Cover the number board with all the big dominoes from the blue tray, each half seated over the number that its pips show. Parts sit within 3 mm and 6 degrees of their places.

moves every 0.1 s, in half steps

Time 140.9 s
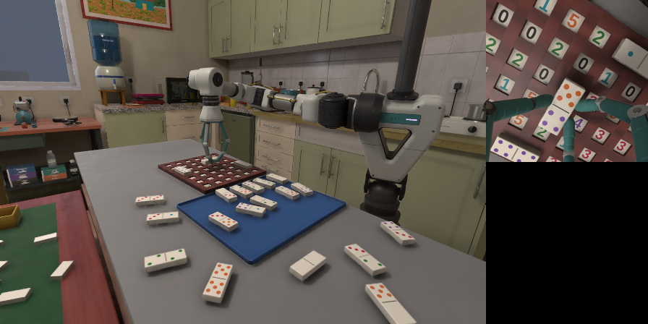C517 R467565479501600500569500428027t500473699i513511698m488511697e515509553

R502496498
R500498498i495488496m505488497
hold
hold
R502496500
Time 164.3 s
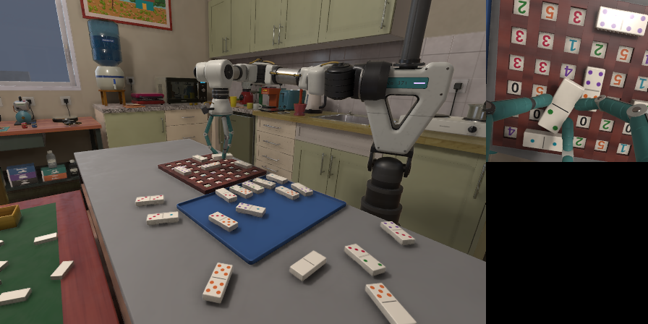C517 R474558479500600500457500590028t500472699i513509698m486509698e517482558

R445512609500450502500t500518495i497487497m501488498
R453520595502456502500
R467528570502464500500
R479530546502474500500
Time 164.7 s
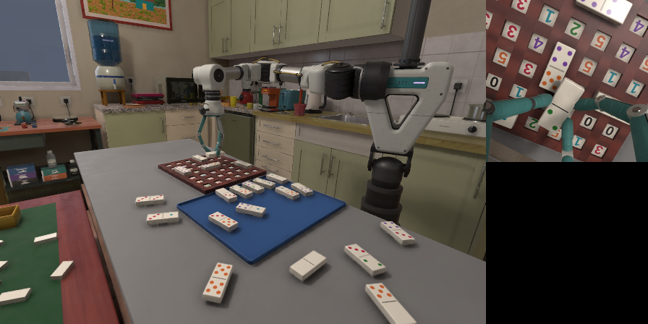C517 R466562495500600500437500577028t500472699i513509698m485509698e524480563

R490522524500484500500
hold
R500502504500496502500
hold
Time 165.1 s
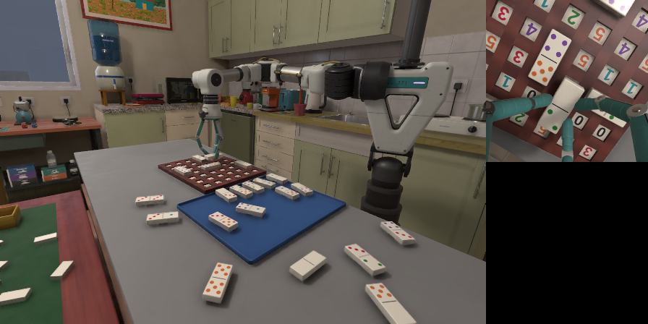C517 R464565498500600500431500573028t500472699i513509698m485509698e524480564

hold
hold
R502506498500498500500e496510498
R502516496
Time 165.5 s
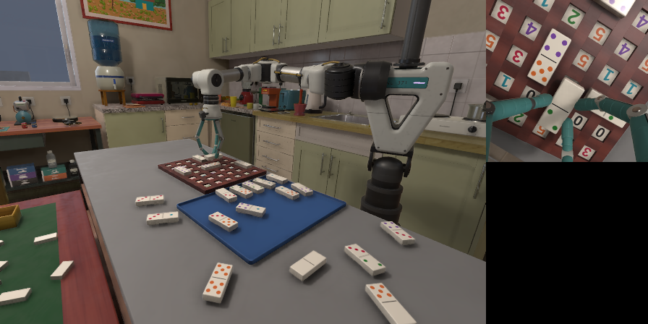C517 R464565498500600500431499572028t500472699i513509698m485509698e524480564

R502524496
R502524498
R502520500
R504514500
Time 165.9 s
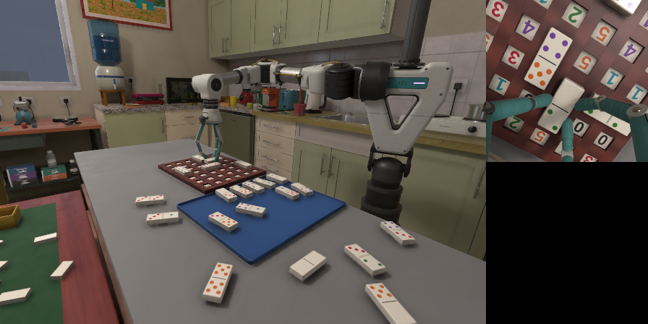C517 R464569498500600500430500572028t500472699i513509698m485509698e523481563

R502508500
hold
hold
hold
R504498500t500509498i499494499m501494499
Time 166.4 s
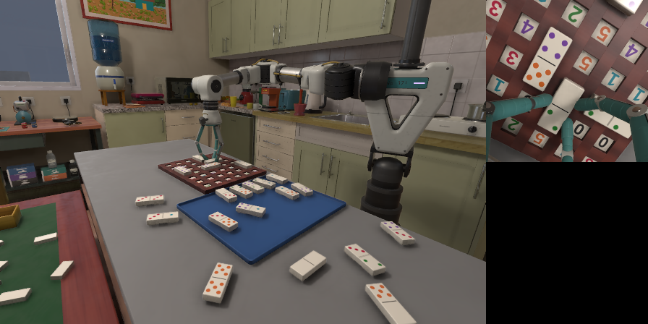C517 R464570498500600500430500572028t500472699i513509698m485509698e523481563

R504496500t500500501i500500501m500500501
Rt500499500i501500500m499500500
Rt500499500i502500500m498500500
R502490500t500498499i502500499m497500499
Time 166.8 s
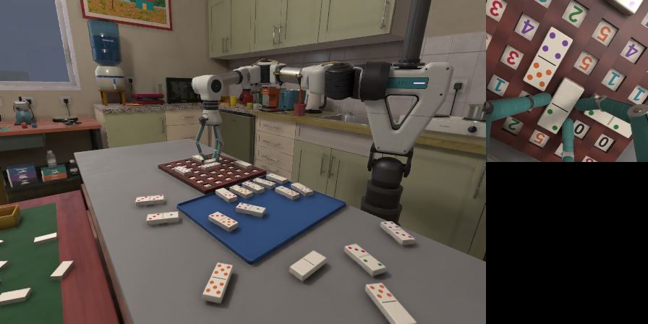C517 R464570497500600500430500572032t500469700i514511698m485510698e523481563

R502482500500498500500t500498500i503501500m496501500
R504468500500494500500t500496500i510504501m490505501
R508458496500490500500t500497500i510504501
R522452488500480500500t500499500
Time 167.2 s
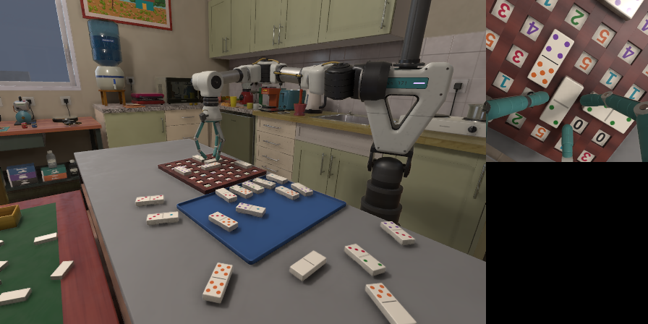C517 R464566497500600500428500569047t500465700i524514699m475515699e524480563

R536452476500468500500t500503500
R554458463500458500500t500504500e504504504
R565468455500452500500
R573476449500450500500
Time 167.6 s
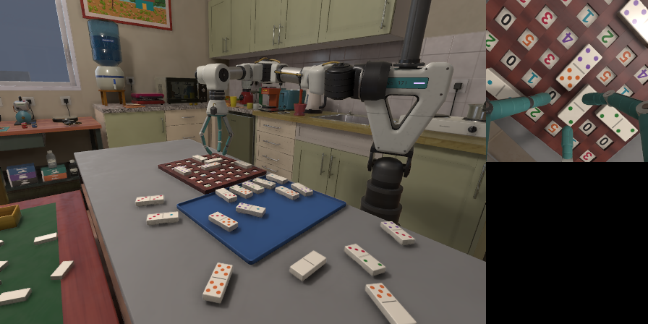C517 R472560492499600500415499552047t500469700i525515699m475515699e525480564

R575484447498450498500i501500500
R577488445498448498500
R577492447500448498500
R579494447500448500500e486510488
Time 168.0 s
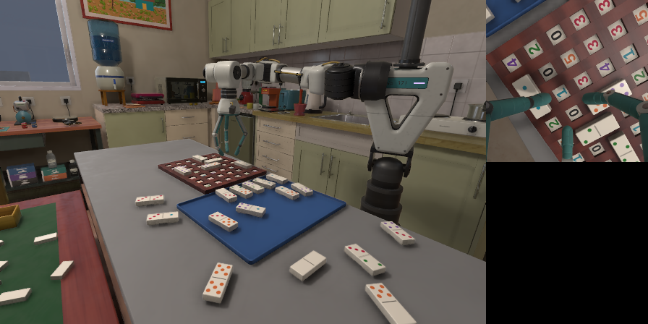C517 R484559484500600500404500526047t500469700i526515699m475515699e524480564

R579496445500448500500
R579496445500448500500
R577498445500448498500
R577498445500448498500
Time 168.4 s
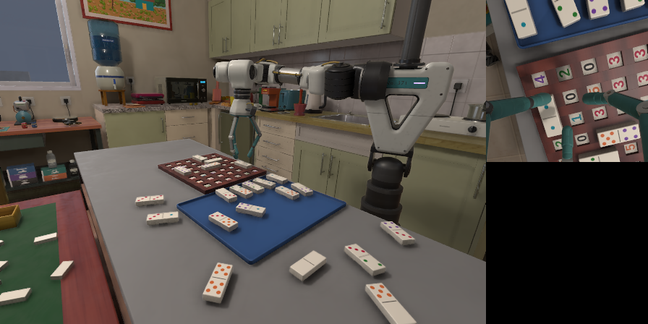C517 R496558475500600500400500498047t500469700i526515699m475515699e521482561

R577498445500448498500
R579500447500448498500
R579500447500448500500
R577502445500448500500
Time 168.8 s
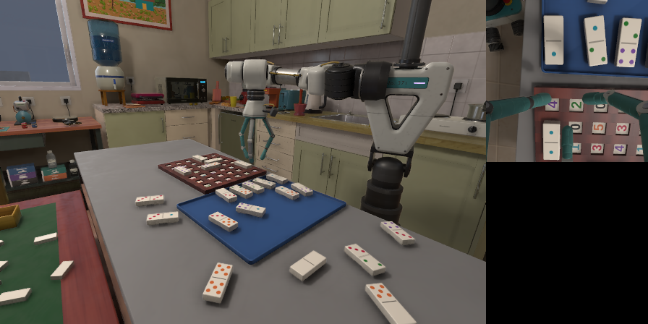C517 R507559467500600500404500470047t500469700i526515699m475515699e515483556

R577506445498448500500
R577512445500448498500
R575518449500450498500
R567526455500452498500
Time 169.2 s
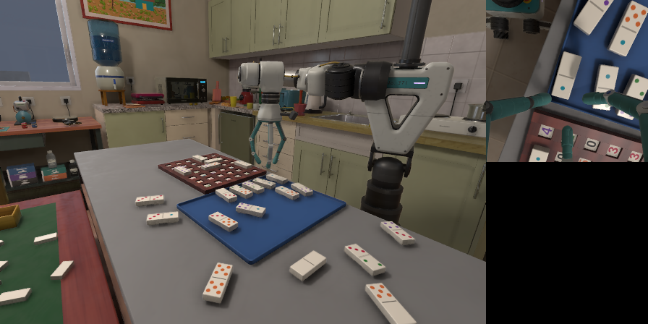C517 R518560459500600500415500448047t500469700i526515699m475515699e507486547

R556532463500458500500
R538534476500466500500
R524530486500474500500
R512520494
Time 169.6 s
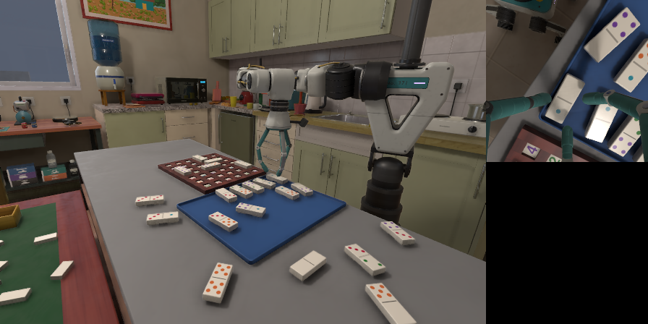C517 R525566454500600501428501431047t500469700i526515699m475515699e502489540

R508510498
hold
hold
hold
R500500496
